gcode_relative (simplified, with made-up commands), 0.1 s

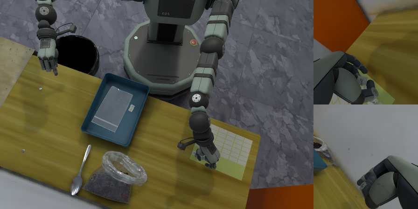R 488 -423 846, 62 13 -77, 77 6 63, 0, tips 18 37 68, 14 40 104, 5 37 62, -8 34 56. L 750 130 727, 22 -13 -97, -59 -80 -3, 8, tips 14 -24 91, 15 -55 92, 5 -36 62, -8 -34 55. Camera 890 -102 1715, -34 5 -94, -5 100 7

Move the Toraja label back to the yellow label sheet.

T2 G91 G1 X-5.1 Y-11.1 Z1.4 A1.5 B0.8 C-3.4 S8.6
